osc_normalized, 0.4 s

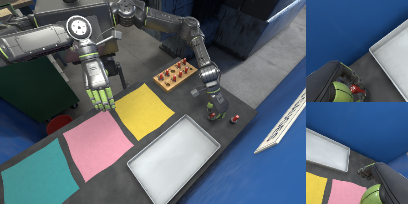R 424 46 273, 0 0 -100, 100 0 0, 96, tips 15 -12 123, 21 106 124, 4 106 125, -13 107 122, -28 104 102. L 556 482 63, 1 -1 -100, -94 -35 0, 7, tips 15 -36 124, 24 -54 125, 6 -62 125, -10 -41 57, -22 -41 51. Base. Camera 790 97 705, -53 18 -83, 34 94 -1

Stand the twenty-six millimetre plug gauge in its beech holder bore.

[0.002, -0.001, -0.001, 0.000, 0.000, 0.000, -1.00, 0.000, 0.000, 0.000, 0.000, 0.000, 0.000, 0.000, 0.000, 0.000, 0.000, 0.000, 0.000, 0.000, 0.000, 0.000, -0.083, -0.031, 0.381, 0.011, -0.005, -0.083, 1.00, 0.000, -0.008, -0.007, 0.001, 0.007, -0.006, -0.005, 0.011, -0.008, -0.006, -0.011, -0.004, -0.002, -0.007, -0.006, 0.000, 0.000, 0.000]
